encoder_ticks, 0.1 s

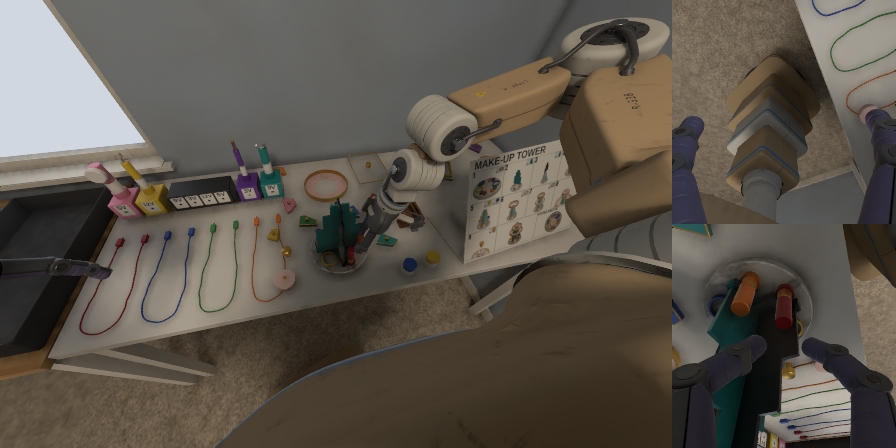R joints 106 52 -117 133 -57 -13 29, 337 -243 144, 21 22 -95, -73 69 0, 28, tips 0 -22 146, 0 22 147. L joints 141 33 -113 124 -71 37 -41, 309 229 321, 0 0 -100, 76 -65 0, 126, tips 0 75 146, 0 -74 147. Torso joints 525. Base. Head -29 52. Camera 86 -37 608, 54 -30 -79, -48 -88 0
3251,2638,720,3557,1395,1904,2383,28,0,-22,146,0,22,147,3649,2418,757,3463,1244,2466,1584,126,0,75,146,0,-74,147,525,0,0,2048,1723,2635

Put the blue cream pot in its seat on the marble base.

3260,2686,691,3565,1404,1917,2286,59,0,-41,146,0,40,147,3649,2419,758,3464,1244,2466,1585,126,0,75,146,0,-74,147,525,0,0,2048,1723,2635
